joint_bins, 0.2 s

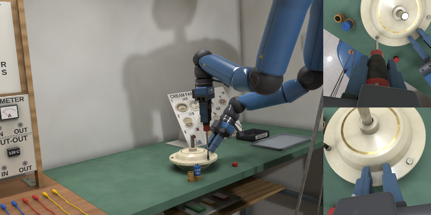R joints 4 3 73 43 -62 -80, 508 -111 64, 35 58 -74, 86 -51 0, 20. L joints -30 17 92 0 -109 36, 472 -7 210, 0 0 -100, 12 -99 0, 30. Torso joints 838. Base. Camera -80 1169 438, 53 -84 -14, -85 -53 -6

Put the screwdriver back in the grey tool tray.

128 128 128 128 128 128 53 129 127 127 129 129 124 1 128 128 128 128
